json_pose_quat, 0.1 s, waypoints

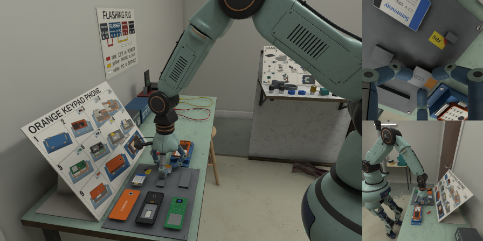R 491 -15 8, 0 0 -100, 25 -97 0, 35, tips 0 -26 132, 22 12 133, -22 12 133. Base. Camera 171 577 496, 37 -83 -41, -91 -40 -1
{"arm": {"position": [0.491, -0.015, 0.008], "rotation": [0.001, -0.992, -0.124, 0.001], "gripper": 0.035, "thumb": [0.000, -0.026, 0.132], "index": [0.022, 0.012, 0.133], "middle": [-0.022, 0.012, 0.133]}, "base": [0.000, 0.000, 0.000]}

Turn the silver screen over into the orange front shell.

{"arm": {"position": [0.490, -0.015, 0.008], "gripper": 0.020, "thumb": [0.000, -0.024, 0.132], "index": [0.019, 0.011, 0.132], "middle": [-0.018, 0.011, 0.131]}, "base": [0.000, 0.001, -0.001]}
